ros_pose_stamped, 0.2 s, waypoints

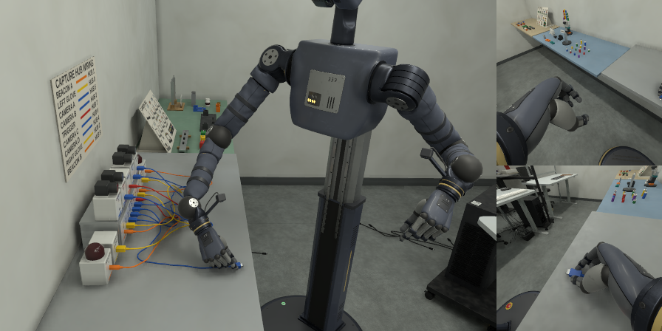R 449 -42 14, -48 39 -79, 63 78 1, 1, tips 16 33 124, 16 59 126, 6 40 64, -9 38 59, -20 38 54. L 265 371 241, 19 -49 -85, -93 -36 0, 17, tips 15 -24 124, 15 -69 126, 6 -43 74, -9 -40 66, -21 -39 60. Base. Camera 1180 630 776, -69 -60 -40, -67 74 5
right_pose: {position: {x: 0.4488, y: -0.0423, z: 0.0139}, orientation: {x: -0.313, y: -0.892, z: -0.111, w: 0.306}}
right_gripper: {position: 0.0014}
right_thumb: {thumb_x: 0.0163, thumb_y: 0.0333, thumb_z: 0.1241}
right_index: {index_x: 0.0157, index_y: 0.0591, index_z: 0.1257}
right_middle: {middle_x: 0.0057, middle_y: 0.0403, middle_z: 0.0637}
right_ring: {ring_x: -0.0095, ring_y: 0.0381, ring_z: 0.0588}
right_little: {little_x: -0.0203, little_y: 0.0377, little_z: 0.0538}
left_pose: {position: {x: 0.2649, y: 0.3706, z: 0.2411}, orientation: {x: 0.794, y: -0.544, z: 0.224, w: 0.152}}
left_gripper: {position: 0.0168}
left_thumb: {thumb_x: 0.0151, thumb_y: -0.0244, thumb_z: 0.1244}
left_index: {index_x: 0.0151, index_y: -0.0689, index_z: 0.1256}
left_middle: {middle_x: 0.0063, middle_y: -0.0435, middle_z: 0.0741}
left_ring: {ring_x: -0.0094, ring_y: -0.0398, ring_z: 0.0656}
left_little: {little_x: -0.0212, little_y: -0.0388, little_z: 0.0597}
base: {forward: 0.0000, left: 0.0000, turn_left: 0.000}

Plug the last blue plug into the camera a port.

right_pose: {position: {x: 0.4489, y: -0.0423, z: 0.0158}, orientation: {x: -0.314, y: -0.892, z: -0.111, w: 0.306}}
right_gripper: {position: 0.0000}
right_thumb: {thumb_x: 0.0206, thumb_y: 0.0736, thumb_z: 0.1017}
right_index: {index_x: 0.0240, index_y: 0.0191, index_z: 0.1004}
right_middle: {middle_x: 0.0055, middle_y: 0.0402, middle_z: 0.0637}
right_ring: {ring_x: -0.0097, ring_y: 0.0380, ring_z: 0.0583}
right_little: {little_x: -0.0196, little_y: 0.0378, little_z: 0.0542}
left_pose: {position: {x: 0.2652, y: 0.3706, z: 0.2410}, orientation: {x: 0.794, y: -0.544, z: 0.224, w: 0.152}}
left_gripper: {position: 0.0170}
left_thumb: {thumb_x: 0.0154, thumb_y: -0.0241, thumb_z: 0.1244}
left_index: {index_x: 0.0150, index_y: -0.0690, index_z: 0.1256}
left_middle: {middle_x: 0.0063, middle_y: -0.0434, middle_z: 0.0742}
left_ring: {ring_x: -0.0095, ring_y: -0.0398, ring_z: 0.0657}
left_little: {little_x: -0.0209, little_y: -0.0389, little_z: 0.0592}
base: {forward: -0.0001, left: 0.0000, turn_left: 0.000}
